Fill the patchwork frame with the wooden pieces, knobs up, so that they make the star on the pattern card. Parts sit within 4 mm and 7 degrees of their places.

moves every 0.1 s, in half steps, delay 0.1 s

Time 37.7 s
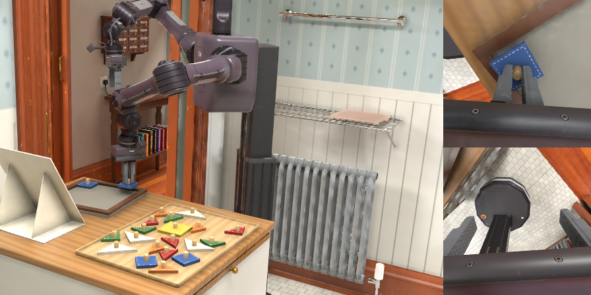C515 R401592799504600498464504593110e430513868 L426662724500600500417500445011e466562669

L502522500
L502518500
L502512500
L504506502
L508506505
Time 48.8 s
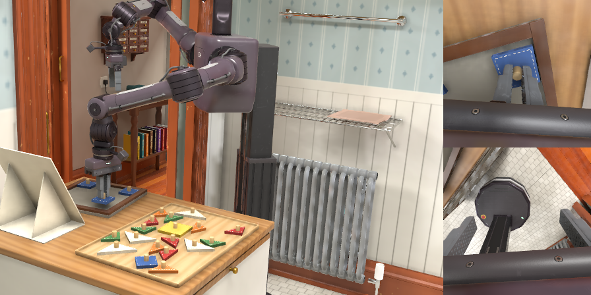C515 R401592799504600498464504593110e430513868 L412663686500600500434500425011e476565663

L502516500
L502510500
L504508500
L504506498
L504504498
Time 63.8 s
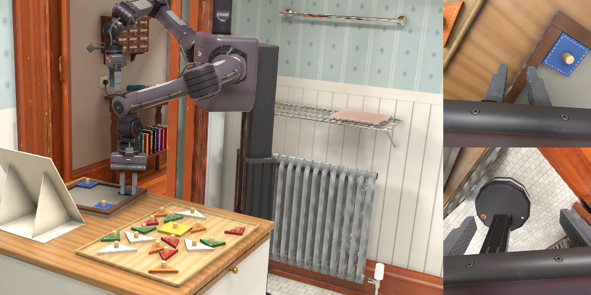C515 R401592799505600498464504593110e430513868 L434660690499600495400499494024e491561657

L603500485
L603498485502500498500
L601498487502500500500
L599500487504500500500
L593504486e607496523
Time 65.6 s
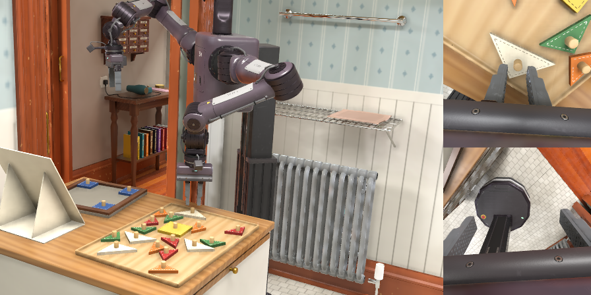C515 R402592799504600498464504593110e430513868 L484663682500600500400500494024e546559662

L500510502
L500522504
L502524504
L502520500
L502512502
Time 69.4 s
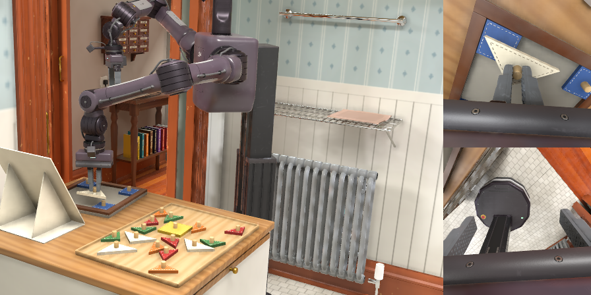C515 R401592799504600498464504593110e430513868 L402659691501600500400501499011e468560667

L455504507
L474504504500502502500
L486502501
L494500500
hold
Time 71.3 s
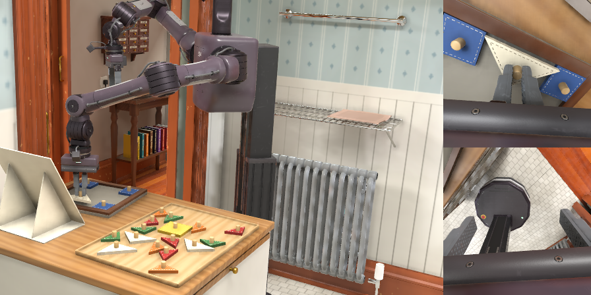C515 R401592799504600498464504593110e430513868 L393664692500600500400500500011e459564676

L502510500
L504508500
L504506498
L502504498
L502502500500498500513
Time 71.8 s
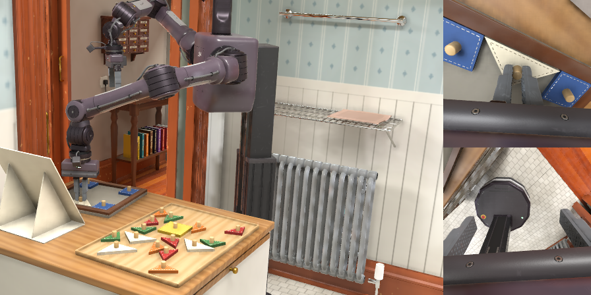C515 R401592799504600498464504593110e430513868 L393668691500600500400500500011e458566676

hold
hold
hold
hold
hold
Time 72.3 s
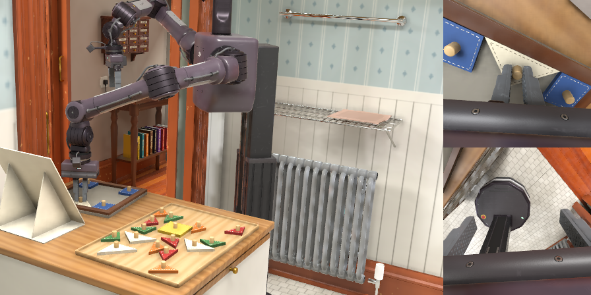C515 R401592799504600498464504593110e430513868 L393668691500600500400500499021e458566677

hold
hold
L502484500
L502470500
L506462498
L514464495
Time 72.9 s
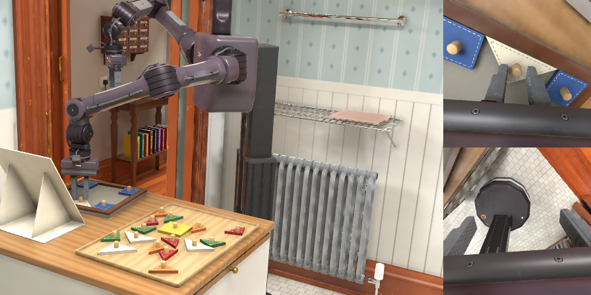C515 R401592799505600498464504593110e430513868 L392666691500600500400500499024e459565676

L525474484
L540490473
L555498460
L566498450e553492459
L574498445e561490458
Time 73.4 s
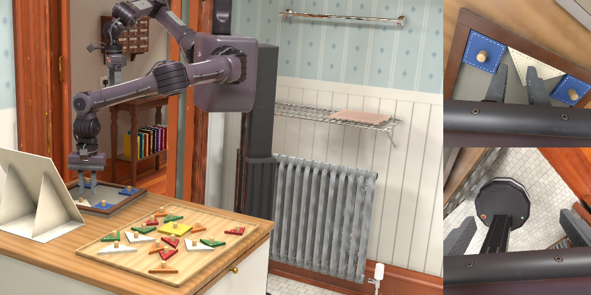C515 R401592799505600497464504593110e430513868 L399660687500600500400500499024e467562668

L580498441500498500500e571490461
L582498441
L580498441
L580500441
L580496441
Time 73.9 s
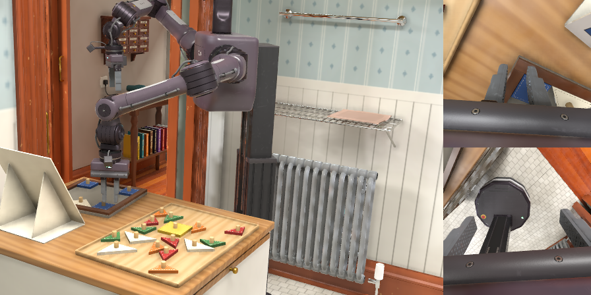C515 R402592799504600498464504593110e430512868 L420660671500600500400500498024e489559657

L580498441500498500500
L580498441
L580498441
L580496441
L580498443498498500500
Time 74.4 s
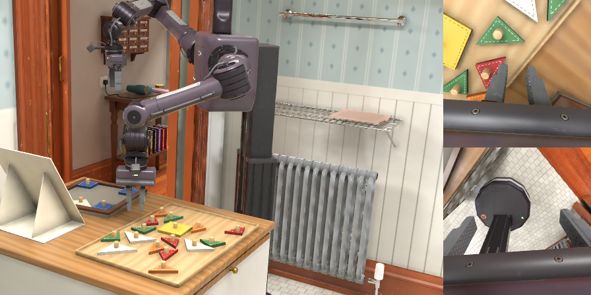C515 R402592799504600498464504593110e430513868 L444660652499600500400499497024e512559654

L580498443
L580498441
L580496441e555508512
L580496441500498498500e549508513
L578498443e541506515
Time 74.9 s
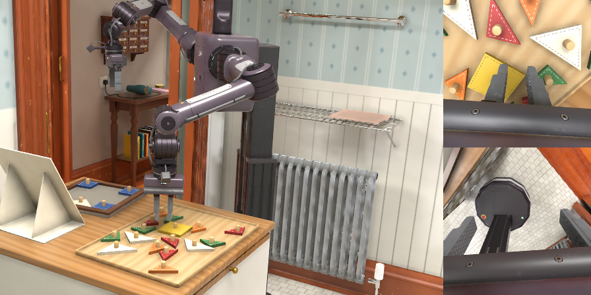C515 R401593799504600498464504593110e430513868 L466660636500600500400499496024e531559656

L572502449
L563508454
L551512463
L538512474
L525510486
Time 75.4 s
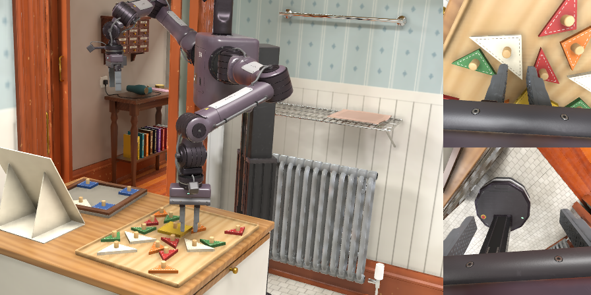C515 R402592799504600498464504593110e430513868 L483661623500600500400500496024e540560659

L515508493
L506504498
hold
hold
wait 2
L500496502
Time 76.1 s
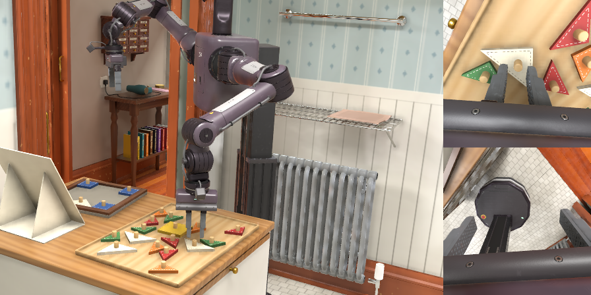C515 R401592799504600498464504593110e430513868 L488664619500600500400500496024e540560659

hold
L500498504
hold
hold
hold
L502510502
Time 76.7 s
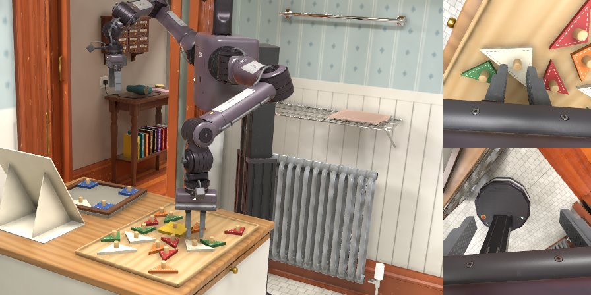C515 R401592799504600498464504593110e430513868 L488664619500600500400500496024e540560659

L500522502
L500522502
L502518502
L502510502
L502504502
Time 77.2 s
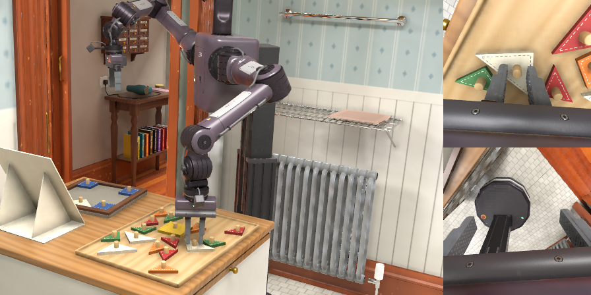C515 R401592799504600498464504593110e430513868 L488669619501600500400501496024e538560658

hold
hold
L502498502500498502476
hold
L502498502500500500500
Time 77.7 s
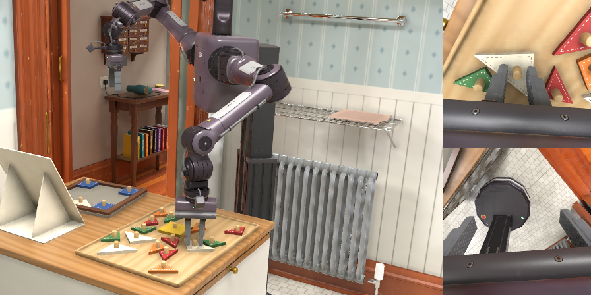C515 R401592799504600498464504593110e430513868 L488669619500600500400500495024e538560658

hold
hold
hold
hold
hold
L502482504
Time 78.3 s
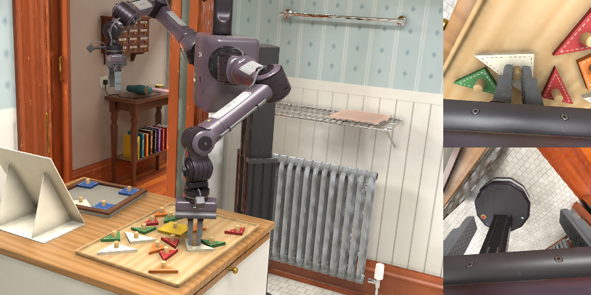C515 R401592799504600498464504593110e430513868 L488669619500600500400500495011e538560658

L500466504
L497454508
L493448514e515506509
L484458527500498500500
L473474542
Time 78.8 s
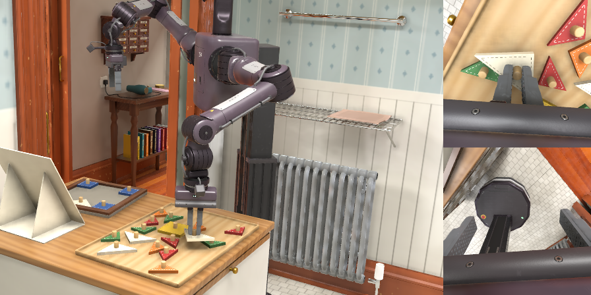C515 R401592799504600498464504593110e430513868 L487660621500600500400500495011e542560660

L462488560500496500500
L451494573500496500500
L444498582500496500500
L442500586500494500500
L442500588500494500500
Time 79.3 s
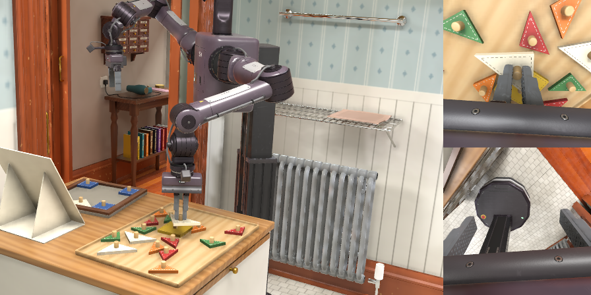C515 R401592799504600498464504593110e430513868 L475657637500600499400500491011e540560659

L442498588502494500500
L442498588502494500500
L440498588500494500500
L440498588500494500500
L442498590500494500500e414496490
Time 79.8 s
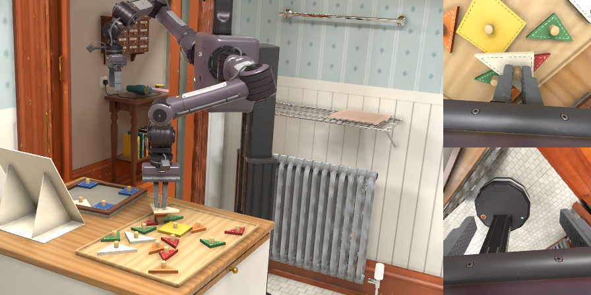C515 R401592799504600498464504593110e430513868 L458657661500600500401500485011e526559655

L442500590e408494494
L440498588500496502500e404494502
L440498588500494502500e401496509
L442498588502494500500
L442498588502494500500
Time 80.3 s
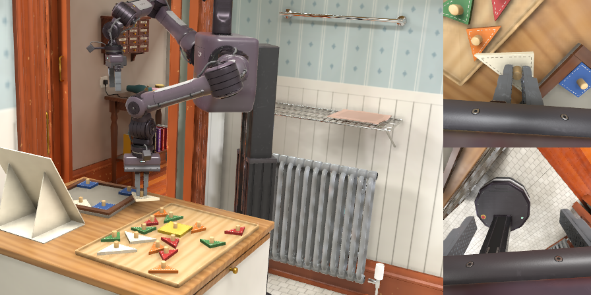C515 R401592799504600498464504593110e430513868 L441658685500600499402500480011e501558654

L442500586500494500500
L440498588500494500500
L442498588500494500500e407504546
L442498588500494502500e410502554
L442500586500494502500e416508560
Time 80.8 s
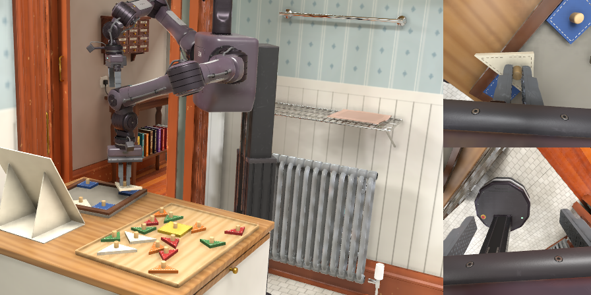C515 R401593799504600498464504593110e430513868 L424658709501600500403501475011e474560664

L449502579500496500500e426512561
L455504569500496500500e438510558
L464504554
L473504540502498502500
L484504525502498502500
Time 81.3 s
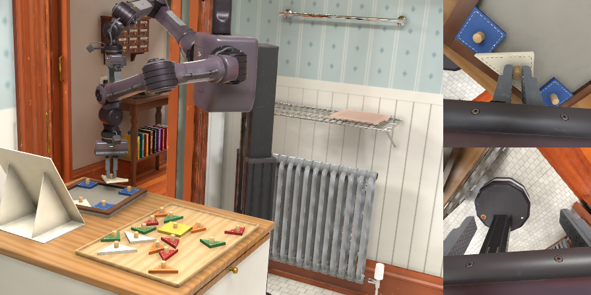C515 R401592799504600497464504593110e430513868 L410659729501600499404500471011e456562679

L493504512
L500502504
hold
hold
L502498500
hold
L502500498
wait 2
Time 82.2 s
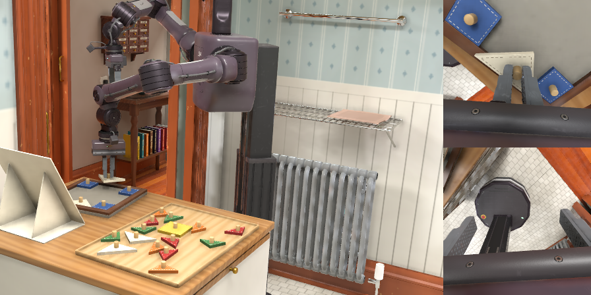C515 R401592799504600497464504593110e430513868 L407660732500600500405500470011e454563682

hold
L502510498
L504522498
L504524500
L502520500
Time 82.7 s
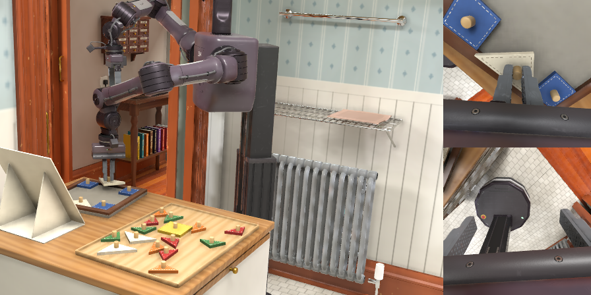C515 R401592799504600497464504593110e430513868 L407663732500600500405500470011e454565682

L502516500
L502512500
L504508502
L504506502
L502504500
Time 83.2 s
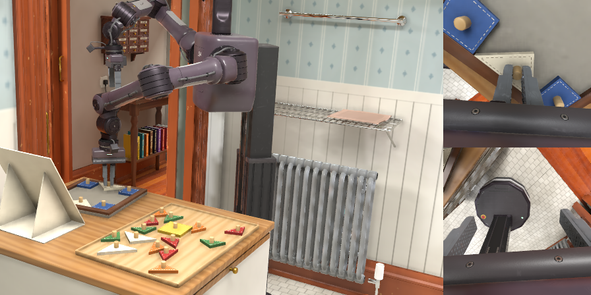C515 R401592799504600498464504593110e430513868 L408667732500600500405500470011e453567683

L502502500500500500513
hold
hold
hold
hold
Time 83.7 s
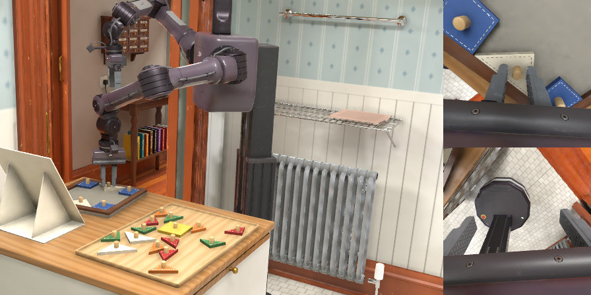C515 R401592799504600497464504593110e430513868 L408668732500600500405500470024e453567683

hold
L502486500
L502472498
L504464494
L505462486
L508474472500502500500
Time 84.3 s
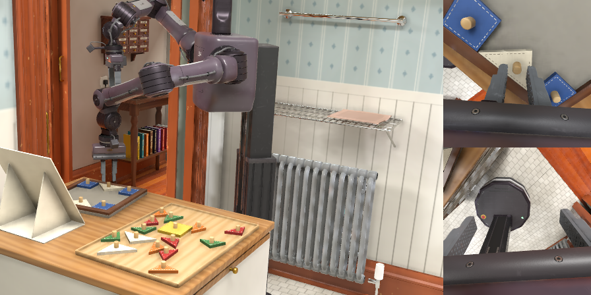C515 R401592799505600497464504593110e430513868 L408662731500600500405500470024e454565681

L513490453500504500500e522486473
L517500433500508500500e530486466
L520500417500508500500
L522498405500508500500
L525498399500510500500
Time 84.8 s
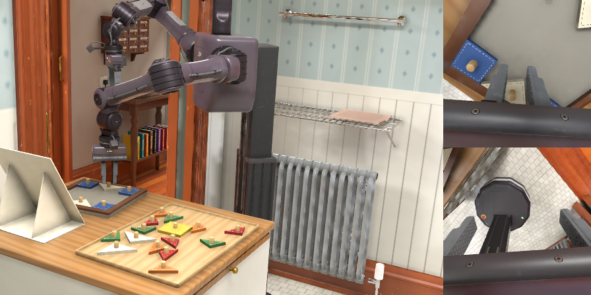C515 R401593799505600497464504593110e430513868 L412660714500600500403500475024e462561672

L525498399500510500500
L525498399500510500500
L523498399498510500500e548486473
L523498399498510500500
L523496401500510500500
